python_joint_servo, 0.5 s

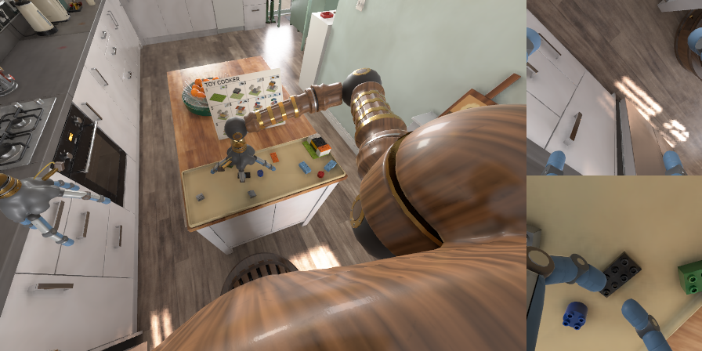R joints 43 84 -111 116 -106 74 -81, 562 -134 41, 0 0 -100, 93 -36 0, 32, tips 0 -25 163, 146 0 157, 0 26 162, -146 0 157. L joints 75 106 -112 110 99 -64 120, 579 504 162, 0 0 -100, 0 -100 0, 195, tips 0 110 179, 110 0 179, 0 -110 179, -110 0 179. Torso joints 436. Camera 99 -26 765, 48 -22 -85, -42 -91 0
right.servo_j([0.743, 1.459, -1.939, 2.032, -1.844, 1.295, -1.422])
right.gripper.move(0.032)
right.move_thumb(0.000, -0.025, 0.163)
right.move_index(0.146, 0.000, 0.157)
right.move_middle(0.000, 0.026, 0.162)
right.move_ring(-0.146, 0.000, 0.157)
left.servo_j([1.314, 1.848, -1.956, 1.917, 1.720, -1.122, 2.086])
left.gripper.move(0.195)
left.move_thumb(0.000, 0.110, 0.179)
left.move_index(0.110, 0.000, 0.179)
left.move_middle(0.000, -0.110, 0.179)
left.move_ring(-0.110, 0.000, 0.179)
torso.move(0.436)

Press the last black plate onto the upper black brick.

right.servo_j([0.733, 1.425, -1.980, 1.999, -1.886, 1.267, -1.417])
right.move_index(0.145, 0.000, 0.158)
